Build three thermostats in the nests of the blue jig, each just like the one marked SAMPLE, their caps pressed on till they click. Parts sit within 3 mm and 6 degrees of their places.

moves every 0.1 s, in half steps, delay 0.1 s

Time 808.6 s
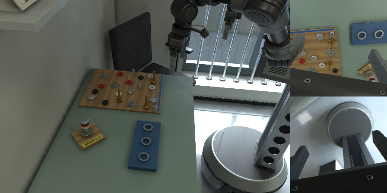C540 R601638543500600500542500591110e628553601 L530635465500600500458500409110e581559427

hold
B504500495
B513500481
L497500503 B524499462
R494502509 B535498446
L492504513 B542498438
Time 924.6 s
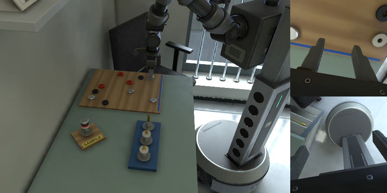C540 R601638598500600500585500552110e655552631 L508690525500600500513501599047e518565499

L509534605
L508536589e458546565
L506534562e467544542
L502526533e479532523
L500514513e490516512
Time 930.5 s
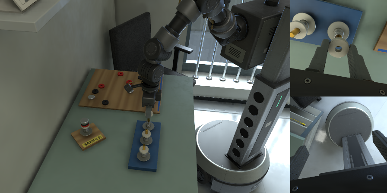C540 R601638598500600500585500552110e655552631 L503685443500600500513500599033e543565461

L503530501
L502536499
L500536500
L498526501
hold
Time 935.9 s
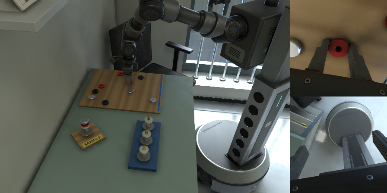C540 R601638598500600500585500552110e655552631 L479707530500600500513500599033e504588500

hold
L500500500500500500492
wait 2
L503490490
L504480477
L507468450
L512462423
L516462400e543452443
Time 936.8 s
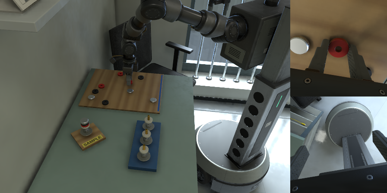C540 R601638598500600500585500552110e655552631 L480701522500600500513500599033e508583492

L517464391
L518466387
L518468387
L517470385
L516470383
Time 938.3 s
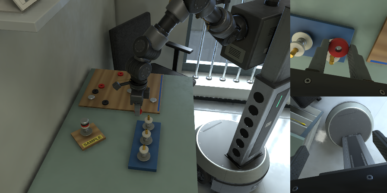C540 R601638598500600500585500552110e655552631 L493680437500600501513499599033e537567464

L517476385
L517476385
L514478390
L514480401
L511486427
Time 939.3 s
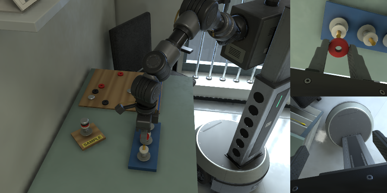C540 R601638598500600500585500552110e655552631 L498673404500600500513500599033e540576453

hold
L501512502
L501526502
L500544500
L500552500
L500544500
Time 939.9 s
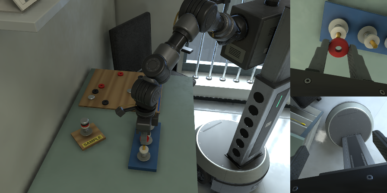C540 R601638598500600500585500552110e655552631 L498679404500600500513500599033e539581452

L500530500
L502522499
L501526502
L501528502
L500526500
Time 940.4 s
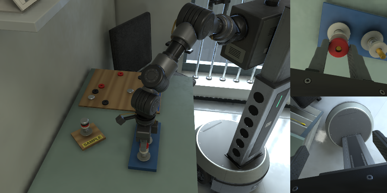C540 R601638598500600500585500552110e655552631 L498687404500600500513500599033e538585450

L500514500
L500504500
hold
hold
hold
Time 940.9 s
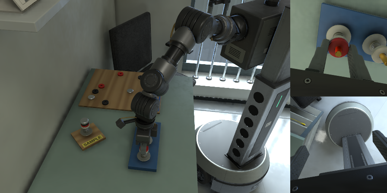C540 R601638598500600500585500552110e655552631 L498690404500600500513500599033e537586449

L500500500500500500510
hold
hold
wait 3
L501486502
L501472502500500500503
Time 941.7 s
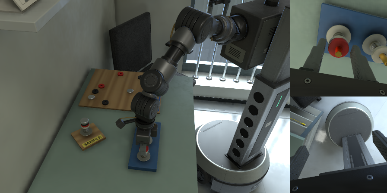C540 R601638598500600500585500552110e655552631 L498690404500600500513500599043e538586450

L497460510
L490460525500498500500
L475468554
L464478580500496500500
L453490598500496500500
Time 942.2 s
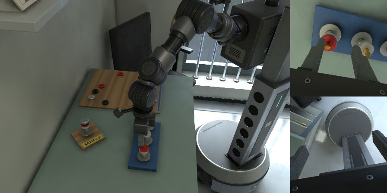C540 R601638598500600500585500552110e655552631 L492681415500600500511500599046e537578455

L451496608500496500500
L449500611500496500500
L451502608500494500500
L451504608
L451506608502494499500
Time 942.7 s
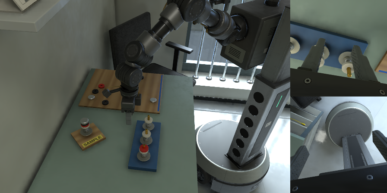C540 R601638598500600500585500552110e655552631 L480682442500600499507501600046e530573466

L449508609503494501500
L449510611501494502500
L451512608500494500500
L451512608500494500500
L451514608502494499500
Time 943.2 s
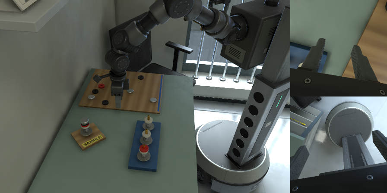C540 R601638598500600500585500552110e655552631 L468684466500600500502500600046e521574475

L451514608500494500500
L450516606500494500500
L451518608501494502500
L449518609501494502500
L451520608
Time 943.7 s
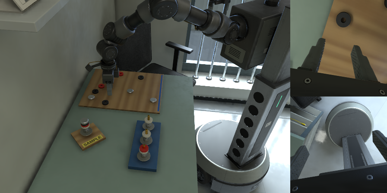C540 R601638598500600500585500552110e655552631 L456688492500600499497500600046e511581487

L450524606500496500500
L452528605502496499500
L455532598503496501500
L460534587501496502500
L474532561
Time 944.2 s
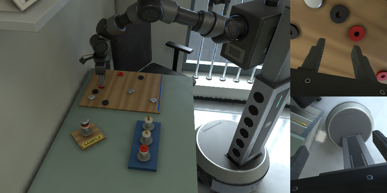C540 R601638598500600500585500552110e655552631 L444696517500600499493501600046e501592505

L485528535
L494516513
L497504503503500501500
L500498500
hold
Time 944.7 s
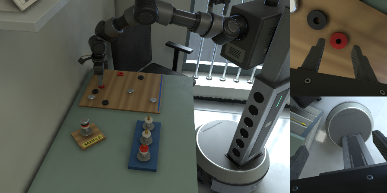C540 R601638598500600500585500552110e655552631 L442699521500600500493500600046e499596509

hold
hold
L500514500
L500526500
L500534500
L500532500
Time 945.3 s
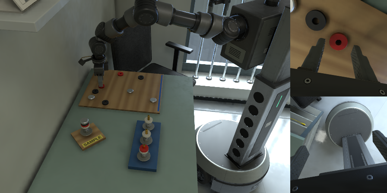C540 R601638598500600500585500552110e655552631 L442703521500600500493500600046e498599510

L500522500
L500510500
hold
hold
L500498500500500500480
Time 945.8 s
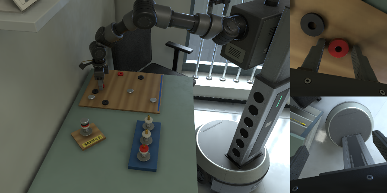C540 R601638598500600500585500552110e655552631 L442707521500600500493500600046e498601510

hold
hold
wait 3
L503500501500500500494
hold
hold
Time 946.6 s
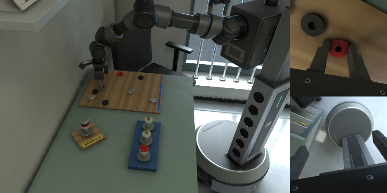C540 R601638598500600500585500552110e655552631 L442707521500600500493500600031e498601510

L500500500
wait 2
L504490492
L510480481
L525468459500502500500
L538462437500504500500
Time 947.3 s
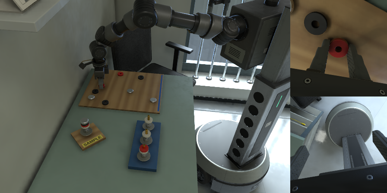C540 R601638598500600500585500552110e655552631 L443704519500600500493500600031e499597506

L550458417500504500500e534444425
L555460407500504500500
L559462401497506499500
L558464404499506498500
L558466404499506498500
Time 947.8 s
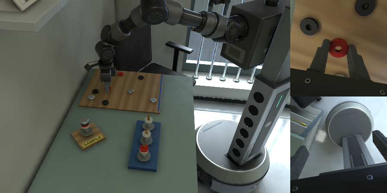C540 R601638598500600500585500552110e655552631 L457694496499600500498500600031e509584487

L559468401500506500500
L559468401498506501500
L559468401500506500500
L557470402499508498500
L557470402499508498500
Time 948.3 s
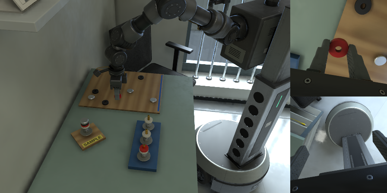C540 R601638598500600500585500552110e655552631 L472686471499600501503499600031e522574475

L557470402497506499500
L559470401500506500500
L559472401500506500500
L559472401500506500500
L558472399498506501500
